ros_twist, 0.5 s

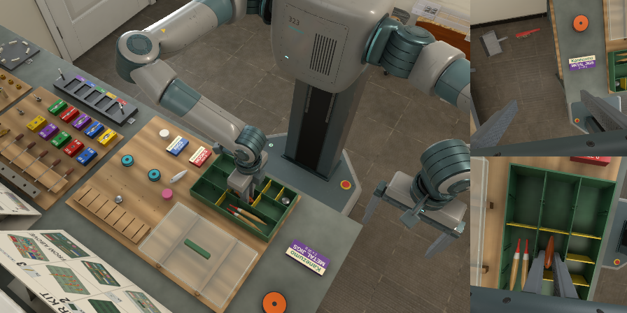R 490 37 25, 0 0 -100, -100 -2 0, 16. L 494 422 258, 0 0 -100, 0 -100 0, 128. Base. Camera 975 352 1053, -46 -34 -82, -57 82 -1

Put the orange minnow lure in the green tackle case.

right_twist: {linear: {x: 0.001, y: -0.003, z: 0.064}, angular: {x: 0.00, y: 0.00, z: -0.02}}
right_gripper: {position: 0.031}
left_twist: {linear: {x: 0.000, y: 0.000, z: 0.000}, angular: {x: 0.00, y: 0.00, z: 0.00}}
left_gripper: {position: 0.128}
cmd_vel: {linear: {x: 0.000, y: 0.000}, angular: {z: 0.000}}
